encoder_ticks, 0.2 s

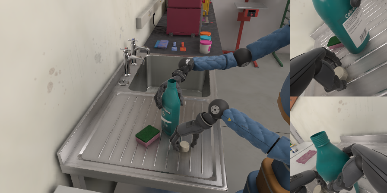R joints 50 9 -37 56 79 -47 13, 632 14 140, -19 80 -57, 97 24 0, 73, tips 17 2 124, 28 93 125, 6 91 125, -17 91 121. L joints 35 17 -42 87 10 -73 41, 567 133 24, 0 0 -100, -100 0 0, 44, tips 17 -16 124, 26 -76 125, 6 -77 124, -15 -77 121. Torso joints 485. Camera 631 841 688, 11 -84 -53, -99 -12 -2
2621,2150,1623,2685,2946,1508,2196,73,17,2,124,28,93,125,6,91,125,-17,91,121,2444,2244,1568,3041,2166,1220,2514,44,17,-16,124,26,-76,125,6,-77,124,-15,-77,121,485

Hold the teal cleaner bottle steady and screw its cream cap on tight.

2619,2146,1622,2682,2945,1512,2193,64,17,8,124,28,88,125,6,86,125,-17,86,121,2444,2243,1568,3038,2165,1223,2514,36,17,-20,124,26,-71,125,6,-72,124,-15,-72,121,485
